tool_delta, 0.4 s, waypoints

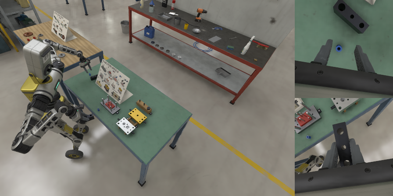R -370 947 580, 44 86 23, 46 0 -89, 26. L -588 1176 1345, 30 94 -17, -48 -1 -88, 49. Base. Camera 2108, 5 77 64, 100 -7 0

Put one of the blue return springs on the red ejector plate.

R501500498500500500488 L482495517501499499500 B500500500
